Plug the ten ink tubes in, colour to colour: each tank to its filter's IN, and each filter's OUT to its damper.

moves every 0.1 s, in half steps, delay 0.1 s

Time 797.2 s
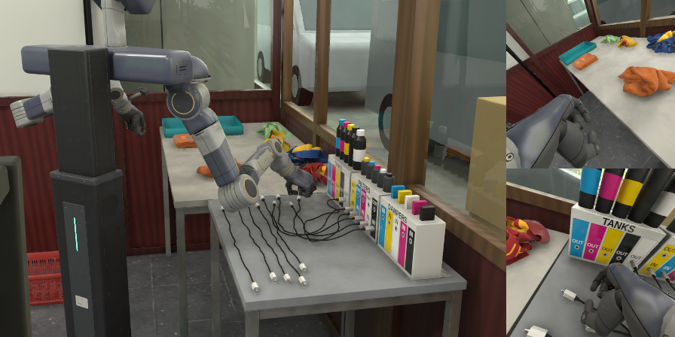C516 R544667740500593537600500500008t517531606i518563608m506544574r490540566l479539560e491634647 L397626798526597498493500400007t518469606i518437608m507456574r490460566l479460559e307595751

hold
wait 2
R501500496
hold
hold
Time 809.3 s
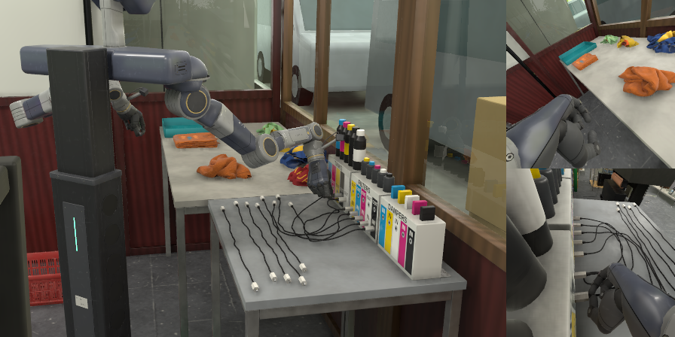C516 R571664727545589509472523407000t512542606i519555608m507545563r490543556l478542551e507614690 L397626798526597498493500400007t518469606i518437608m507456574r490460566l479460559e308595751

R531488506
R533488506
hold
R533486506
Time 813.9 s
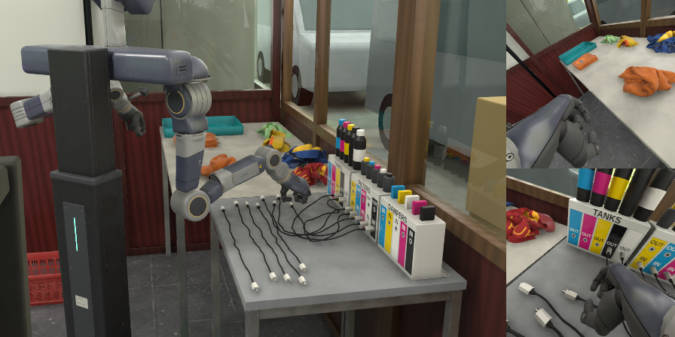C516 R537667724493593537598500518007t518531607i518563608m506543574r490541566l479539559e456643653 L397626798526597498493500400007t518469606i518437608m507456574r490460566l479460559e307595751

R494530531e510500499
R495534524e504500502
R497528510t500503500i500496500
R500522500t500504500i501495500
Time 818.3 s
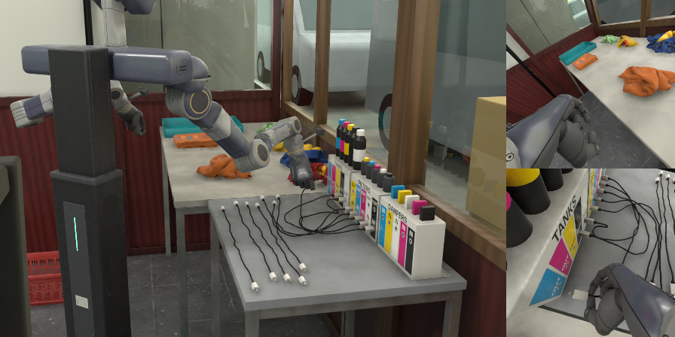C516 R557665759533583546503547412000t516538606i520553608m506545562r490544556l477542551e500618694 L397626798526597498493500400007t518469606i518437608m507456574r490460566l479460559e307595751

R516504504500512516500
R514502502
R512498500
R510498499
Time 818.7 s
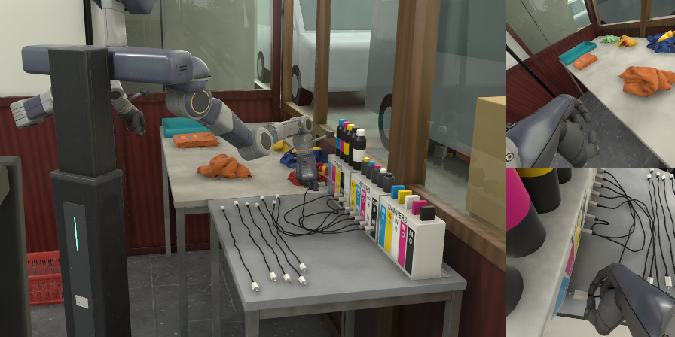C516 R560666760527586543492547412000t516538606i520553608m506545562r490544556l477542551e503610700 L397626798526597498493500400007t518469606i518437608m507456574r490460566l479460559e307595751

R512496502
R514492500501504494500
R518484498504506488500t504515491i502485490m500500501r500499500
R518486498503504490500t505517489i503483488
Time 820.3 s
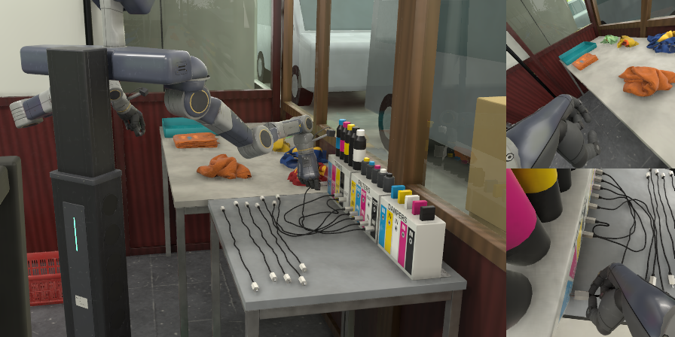C516 R562665760531585543491547412000t513540606i519553608m506545563r490543556l477542551e504609700 L397626798526597498493500400007t518469606i518437608m507456574r490460566l479460559e307595751

R486502498
R477500493500496500500t508522484i505479483m500500499e498520484
R477494491501492490500t508519488i504482487m500501498r500501499l501500499
R479492489500488484500t507514491i503485490r500501498l500500499
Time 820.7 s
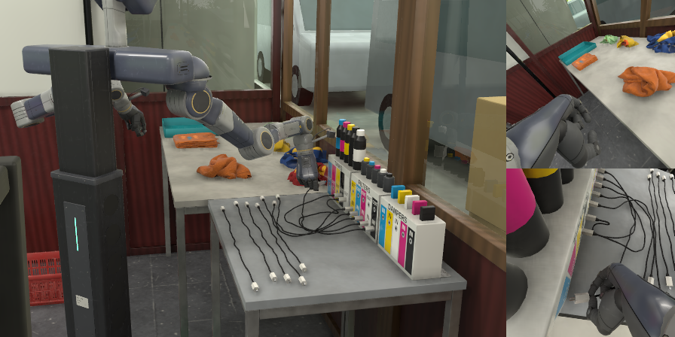C516 R560666760528586543492547412000t512540606i519552607m506545563r490543556l477542551e504611699 L398626798526597498493500400007t518469606i518437608m507456574r490460566l479460559e308595751

R485494492500490486500t507512493i503488492r500501499
R489496494499492490500m500500501
Rr500500501l501500501
R498498498501498496500
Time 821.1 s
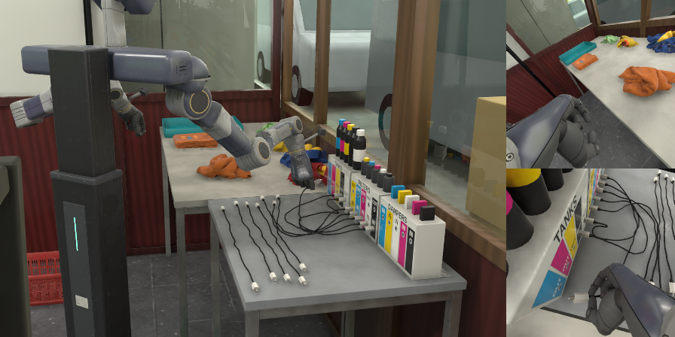C516 R556664759533583546504547412000t513538606i519552608m506546561r490544555l477542550e501618693 L397626798526597498493500400007t518469606i518437608m507456574r490460566l479460559e307595751

R498498498
hold
hold
R506502501503514508500
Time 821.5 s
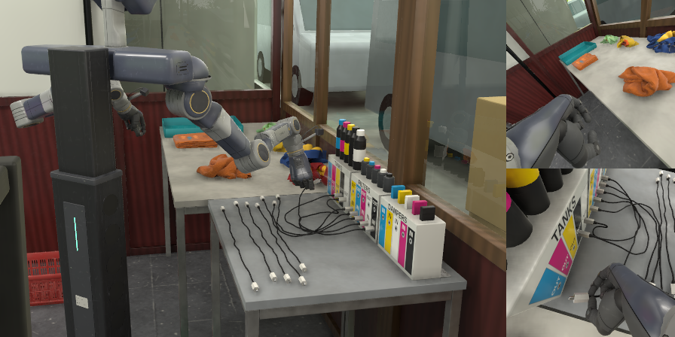C516 R556664759534582546506547412000t513538606i519552608m506546562r490544556l478542550e501618693 L397626798526597498493500400007t518469606i518437608m507456574r490460566l479460559e307595751

R514506502504528517500
R518506504504532519500
R516506504506532517500
R510504501504526515500
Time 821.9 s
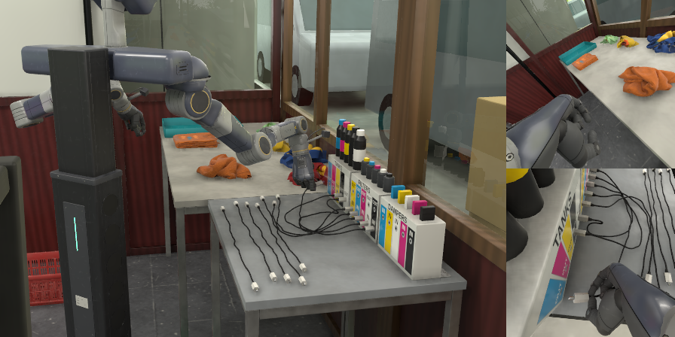C516 R559666759533584542487548414000t513538606i519552608m506546562r490544556l478542550e503612698 L397626798526597498493500400007t518469606i518437608m507456574r490460566l479460559e307595751

R506502499502520512500
R504500499503512506500
R502498498502504502500
hold
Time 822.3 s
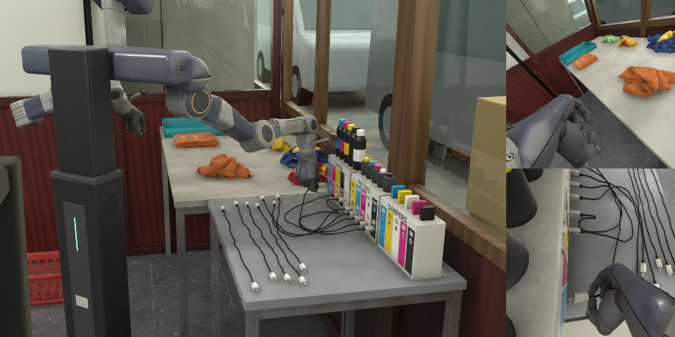C516 R561667760532586539469549418000t513538606i519552608m506546562r490544556l478542550e504605703 L397626798526597498493500400007t518469606i518437608m507456574r490460566l479460559e307595751

R498498498500500500500
hold
hold
R504498499
R508498499
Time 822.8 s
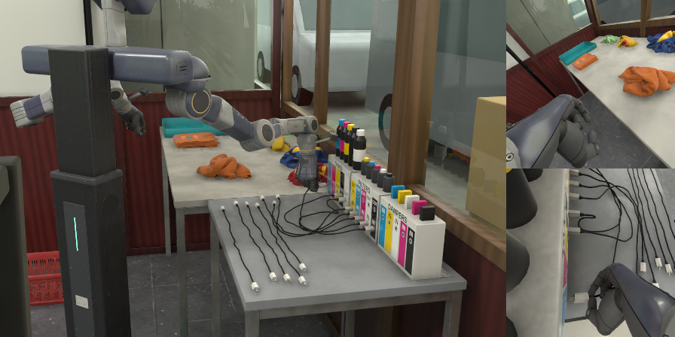C516 R561667760532586539469549418000t513538606i519552608m506546562r490544556l478542550e504604704 L397626798526597498493500400007t518469606i518437608m507456574r490460566l479460559e307595751

R510498499500502498500
R508498499
R508496499502502496500t506515491i503486491
R508496499502502496500t507517490i504484489
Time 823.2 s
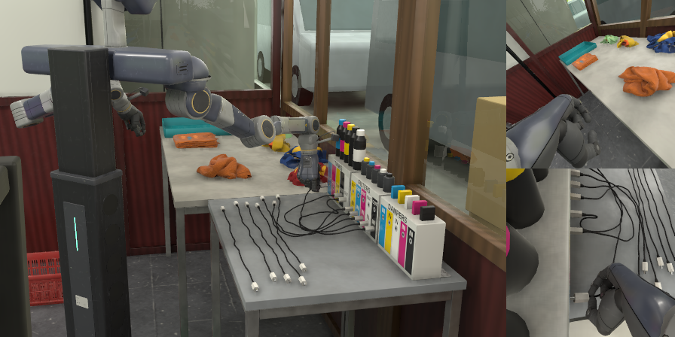C516 R562667760533586539468549419000t513538606i519552608m506546562r490544556l478542550e505601706 L397626798526597498493500400007t518469606i518437608m507456574r490460566l479460559e307595751

Rt507519488i504482487
Rt508522486i505480485
R506496497500500498500t508524483i505478482
Rt509525481i506477480
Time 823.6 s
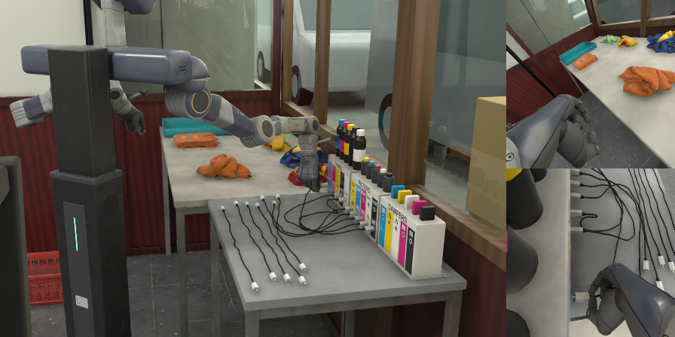C516 R563667761534586539468550419000t513539606i519552608m506546562r490544556l478542550e505602705 L397626798526597498493500400007t518469606i518437608m507456574r490460566l479460559e307595751

hold
hold
R506490497
R507486495500500498500
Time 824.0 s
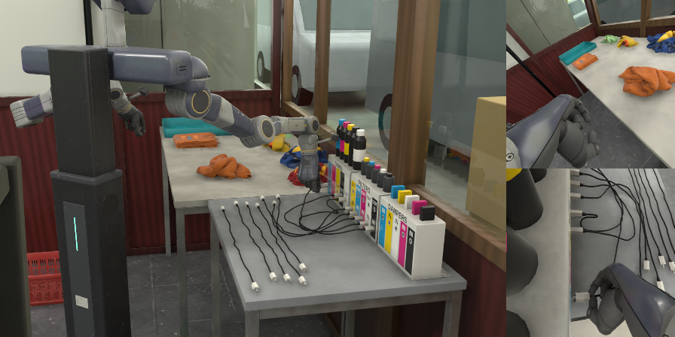C516 R563667761535585539468550419000t512540606i519552608m506546562r490544556l478542550e505602705 L397626798526597498493500400007t518469606i518437608m507456574r490460566l479460559e307595751

R509484493501502496500
R511486493
R511486495502502496500
R512486498
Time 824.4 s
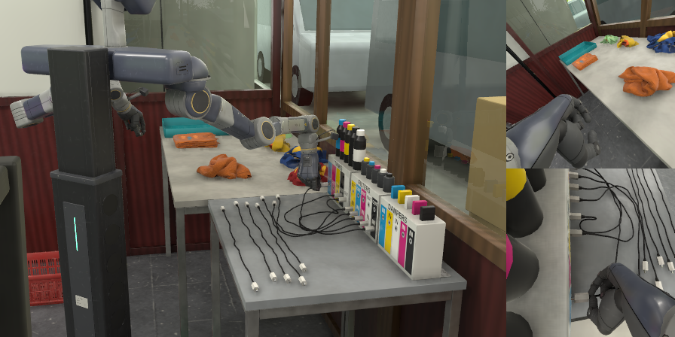C516 R563666760536585538467550420000t512540606i519552608m506546562r490544556l478542550e505603704 L397626798526597498493500400007t518469606i518437608m507456574r490460566l479460559e307595751

R512488498501500496500
hold
hold
R512490500502500496500
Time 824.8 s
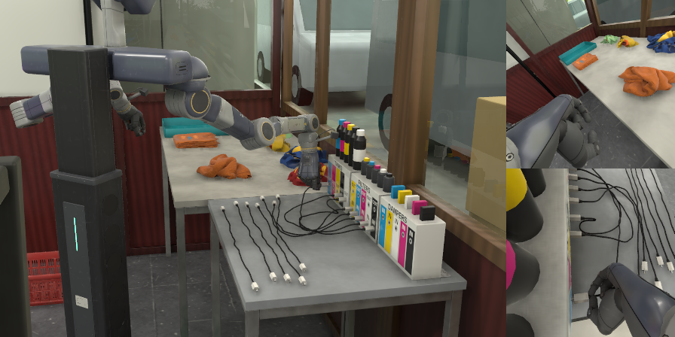C516 R563665760536585538467550420000t511540606i519552608m506546562r490544556l478542550e505603704 L397626798526597498493500400007t518469606i518437608m507456574r490460566l479460559e307595751

R514486500503502494500
R516486500503502492500
R520488501503504490500
R524488503504504488500e490496513
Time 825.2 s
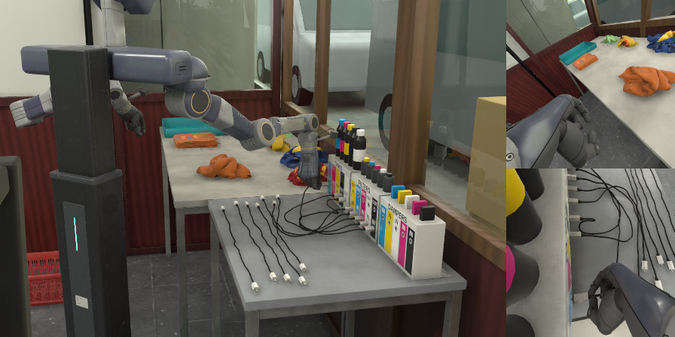C516 R563664760538584538467551420000t511540606i519552608m506546562r490544556l478542550e505604703 L397626798526597498493500400007t518469606i518437608m507456574r490460566l479460559e307595751

R526490505504504488500e483496520
R528490506e491488519
R528488504e502480512
R530484502e509474509
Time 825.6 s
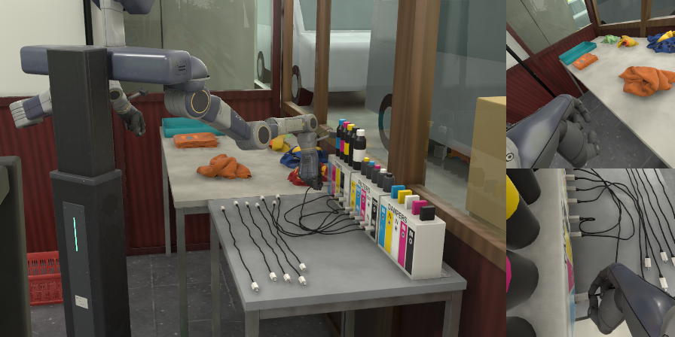C516 R565664760542582537466553422000t511541605i519553608m506546562r490544556l478542550e502605706 L397626798526597498493500400007t518469606i518437608m507456574r490460566l479460559e307595751

R532484502
hold
hold
R512488498
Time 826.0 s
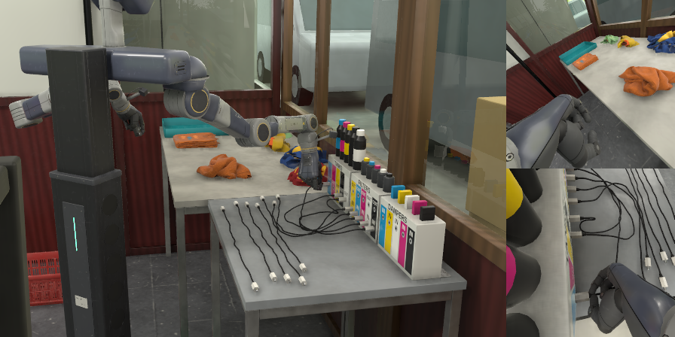C516 R565664760542583537466552422000t511543605i519555607m506546562r490544556l478542550e502603707 L396626798526597498493500400007t518469606i518437608m507456574r490460566l479460559e307595751

R497488494t510521483i506475482m500499501
R495490493t509514489i504481487m500499503r500498502l500499501
R497490494500500498500t507501498i501496496m500498507r500499503l501498505
Rt505491501i499507499m500499506r500497509l501496506
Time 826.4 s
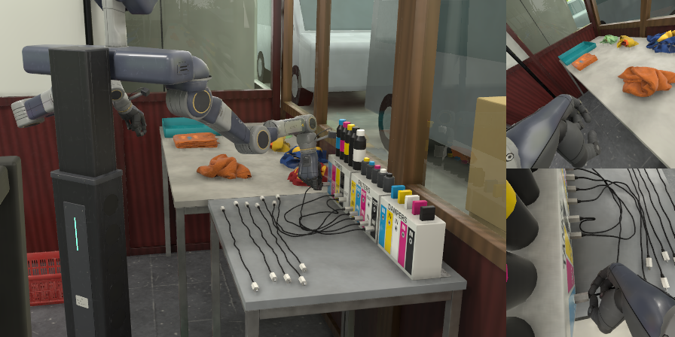C516 R565664760544582538467554422000t511542606i519554608m506545563r490543556l478542551e501608704 L398626798526597498492500400007t518469606i518437608m507456574r490460566l479460559e308595751

Rt505490502i498510500r500498505l501498507
Rt507490501i499510500m500498505r500499503
Rt506492501i499505501m500499506r500500502
Rt502498499i500501500m500500505l500500501
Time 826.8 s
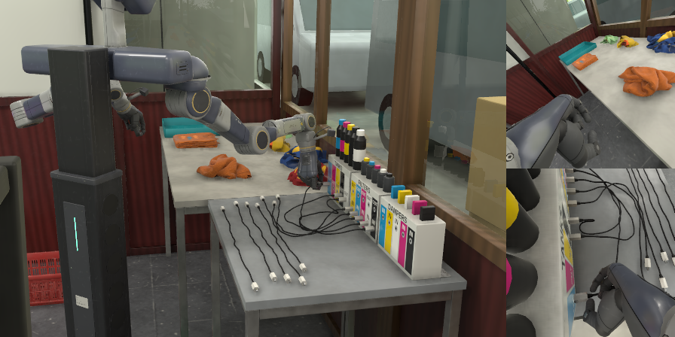C516 R564663760545581538468554422006t516532607i518563607m506543570r490540563l479539558e501608704 L397626798526597498493500400007t518469606i518437608m507456574r490460566l479460559e307595751

Rt499502499i500498500r500500502
Ri500498500r500500502
R495496495m500501500
R485488490
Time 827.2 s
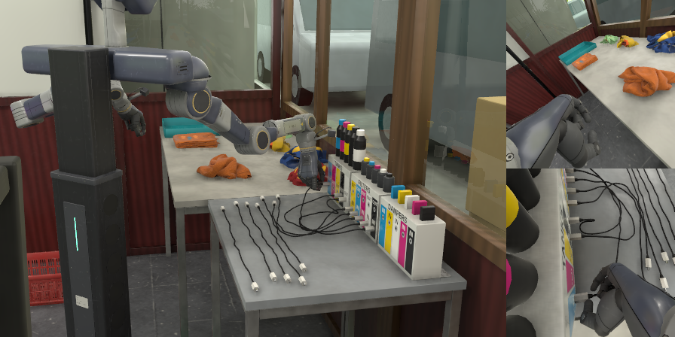C516 R565663760545581538468554422007t518531606i518563608m506543575r490540565l478539559e501608704 L397626798526597498493500400007t518469606i518437608m507456574r490460566l479460559e307595751

R476478485500498498500
R468472480497484496500
R463472477491468493500
R457476476487454488500
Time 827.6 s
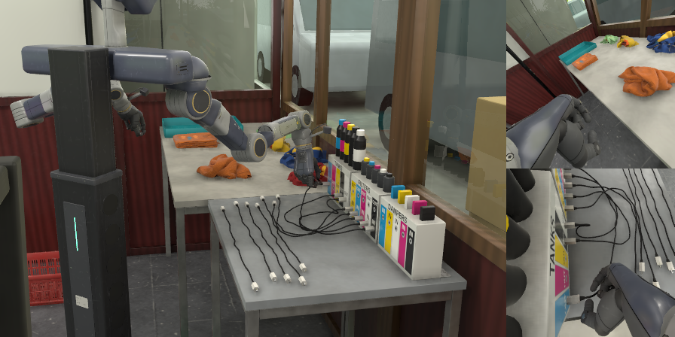C516 R560659757544581540473554420007t517531606i518563608m507544574r490540566l478539559e498615700 L397626798526597498493500400007t518469606i518437608m507456574r490460566l479460559e307595751

R453482476486446484500
R453486476486442484500
R452490478486440484500
R454494480486440484500
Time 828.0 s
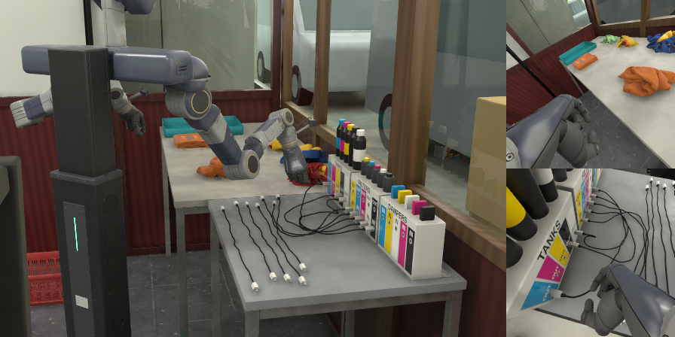C516 R549655753535581547511546412007t517531606i518563608m507544574r490540566l478539559e492627690 L397626798526597498493500400007t518469606i518437608m507456574r490460566l479460559e307595751

R454500482486440486500
R458504482486440486500
R460506485486440484500
R462510485486442484500
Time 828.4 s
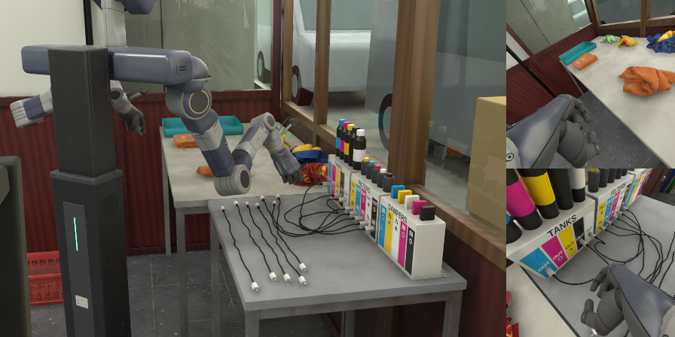C516 R539655749522583551555533423007t517531606i518563608m507544574r490540566l478539559e485635678 L397626798526597498493500400007t518469606i518437608m507456574r490460566l479460559e307595751

R463514487486442484500
R467518490486440484500
R473520490486440484500
R479524491486440484500
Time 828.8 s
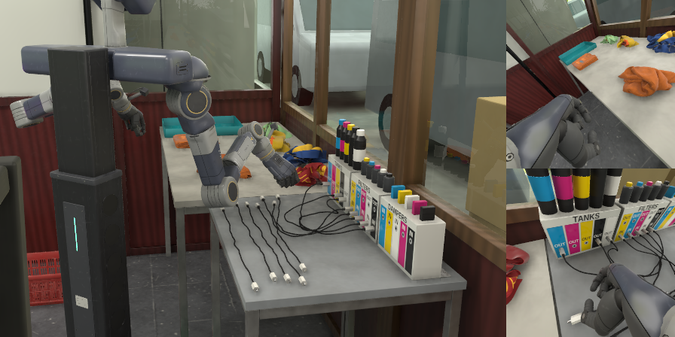C516 R530658746509587549586518453007t517531606i518563608m507544574r490540566l478539559e475640667 L397626798526597498493500400007t518469606i518437608m507456574r490460566l479460559e307595751

R483526494486442484500
R488522496488450486500
R494520497489458489500
R500518498493470493500
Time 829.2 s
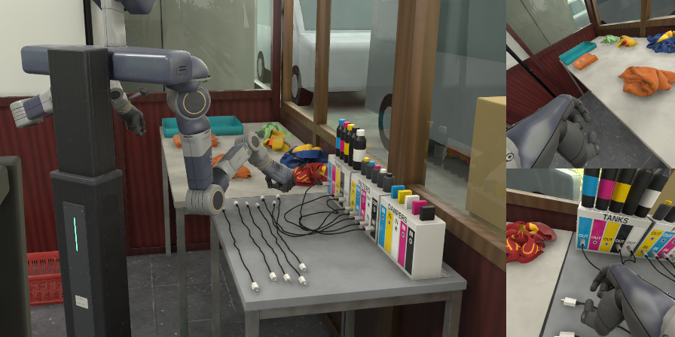C516 R526663745500591541600504492007t517531606i518563608m507544574r490540566l478539559e466643660 L397626798526597498493500400007t518469606i518437608m507456574r490460566l479460559e307595751

R500514498497482496500
R500508498498492498500
R501506496
hold
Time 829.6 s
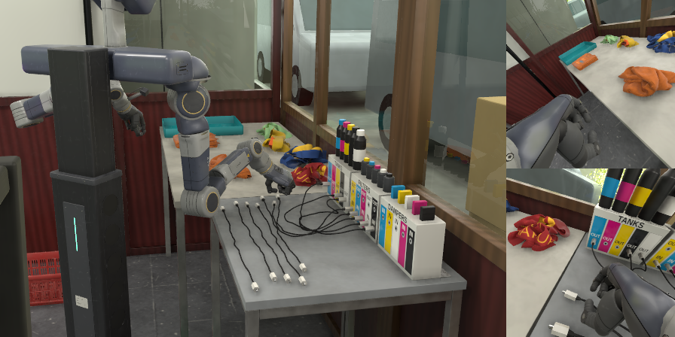C516 R526667745497593537600500508007t517531606i518563608m507544574r490540566l478539559e463643658 L397626798526597498493500400007t518469606i518437608m507456574r490460566l479460559e307595751

hold
hold
R500514516500498500500
R498530532
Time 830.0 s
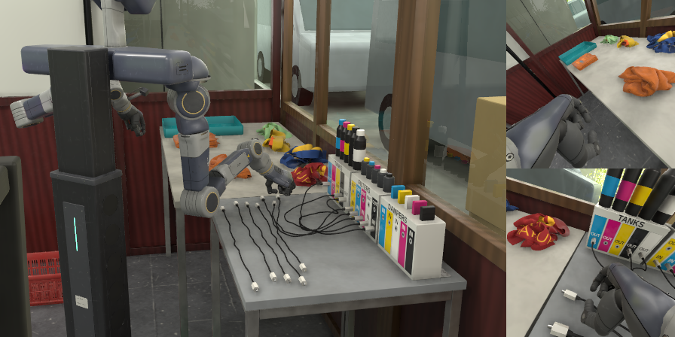C516 R526667745497593537600500508007t517531606i518563608m507544574r490540566l478539559e463643658 L397626798526597498493500400007t518469606i518437608m507456574r490460566l479460559e307595751

R497532526
R498528512t500503500i501496500
R500522502i501495500
R500516498t500503500i501495500
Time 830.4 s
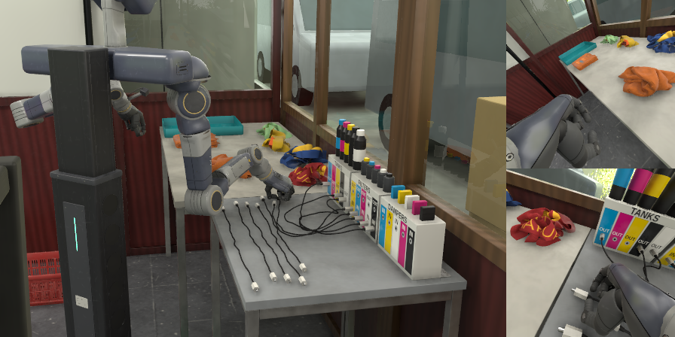C516 R526674750497593537600500509005t518533606i518561608m507544574r490540566l478539559e465643659 L397626798526597498493500400007t518469606i518437608m507456574r490460566l479460559e307595751

R501508496t500503500i500495500
Ri500495500
Rt500502500i500495500
Rt500498500i500499500
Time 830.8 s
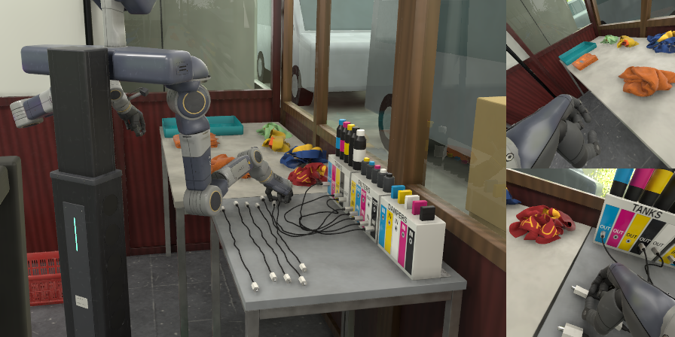C516 R526676750497593537600500509000t518536607i519555608m507544574r490540566l478539559e465643659 L397626798526597498493500400007t518469606i518437608m507456574r490460566l479460559e307595751

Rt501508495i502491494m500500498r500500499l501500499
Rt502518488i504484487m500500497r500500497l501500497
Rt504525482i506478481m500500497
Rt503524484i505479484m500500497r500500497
